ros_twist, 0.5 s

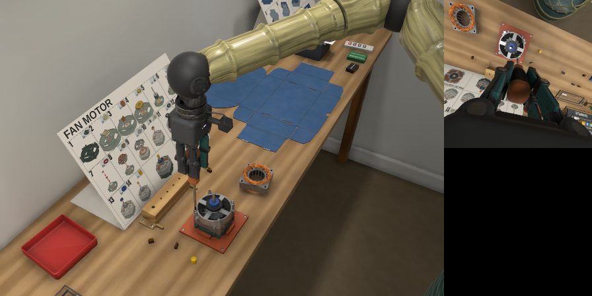R 674 -250 236, 1 2 -100, -4 100 1, 27. Camera 277 323 921, 36 -64 -68, -87 -50 0

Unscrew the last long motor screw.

twist: {linear: {x: 0.002, y: 0.001, z: 0.000}, angular: {x: -0.01, y: 0.00, z: 1.88}}
gripper: {position: 0.000}
